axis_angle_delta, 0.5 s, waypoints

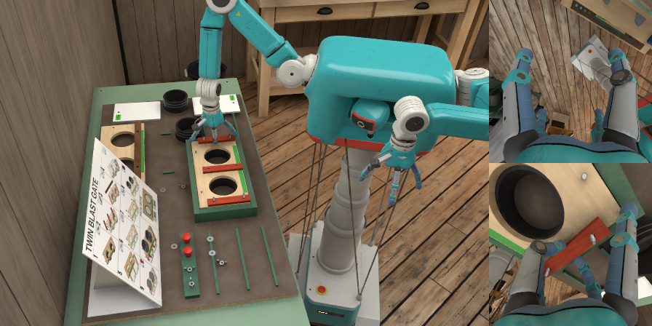R 78 -531 81, -4 6 -100, -94 -34 2, 22, tips 0 -18 123, 85 0 117, 0 17 123, -77 0 121. L 418 27 295, 0 0 -100, 0 -100 0, 126, tips 0 73 123, 73 0 123, 0 -73 123, -73 0 123. Base. Camera 1358 -202 1135, -74 -12 -67, -19 98 2

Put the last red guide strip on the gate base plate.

right position: 0.1 0.0 -0.5; gripper: 0.7; thumb: 0.0 0.7 -0.3; index: 0.0 0.0 0.0; middle: 0.0 -1.1 -0.5; ring: 0.0 0.0 0.0
left position: 0.0 0.0 0.0; rotation: 0.10 0.99 0.05 0.1
base: 0.0 0.0 0.0
